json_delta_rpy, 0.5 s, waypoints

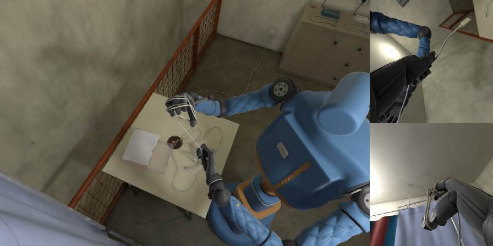R 515 -193 1748, 26 94 22, 42 -31 85, 60, tips 17 8 121, 27 85 125, 6 84 125, -16 84 121. L 486 -184 1455, 62 -79 0, 79 62 0, 0, tips 65 -95 79, 25 -54 80, 6 -55 84, -14 -52 81. Camera 690 181 2377, -21 -48 -85, -93 37 3

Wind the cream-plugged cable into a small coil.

{"right": {"position": {"x": 143.1, "y": -54.9, "z": -45.1}, "rotation": {"roll": -10.3, "pitch": -0.1, "yaw": -15.9}, "grip": 0.73, "thumb": {"thumb_x": 2.4, "thumb_y": -10.0, "thumb_z": -1.3}, "index": {"index_x": 0.0, "index_y": -1.2, "index_z": -1.0}, "middle": {"middle_x": 0.0, "middle_y": -0.1, "middle_z": -0.8}, "ring": {"ring_x": -0.9, "ring_y": 11.9, "ring_z": -1.4}}, "left": {"position": {"x": -0.1, "y": 0.0, "z": -0.2}, "rotation": {"roll": 0.0, "pitch": 0.0, "yaw": -0.1}, "thumb": {"thumb_x": 0.3, "thumb_y": 0.2, "thumb_z": 0.1}, "index": {"index_x": 0.0, "index_y": 0.0, "index_z": -0.1}, "middle": {"middle_x": 0.0, "middle_y": 0.0, "middle_z": -0.1}, "ring": {"ring_x": 0.5, "ring_y": 0.0, "ring_z": -0.1}}}
